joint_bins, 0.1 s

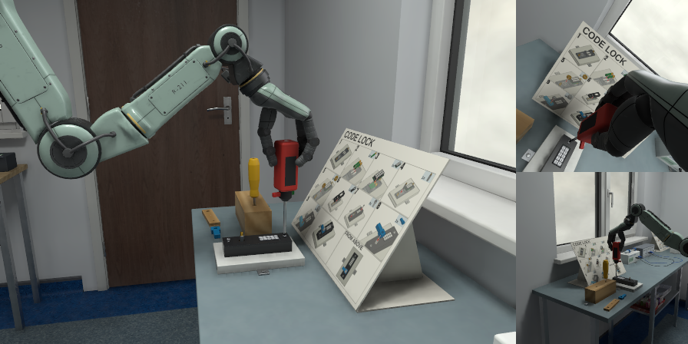R joints 12 18 110 -3 -91 5, 648 -110 229, 1 1 -100, 95 -30 0, 36, tips 14 27 148, 28 80 150, 6 85 150, -16 76 146. Torso joints 720. Base. Camera 193 -800 398, 47 85 -24, 87 -49 -1

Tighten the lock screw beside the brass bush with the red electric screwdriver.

131 129 127 138 128 115 45 128 128 128 128 128 128 128 128 128 128 128 128 128 128 128 128
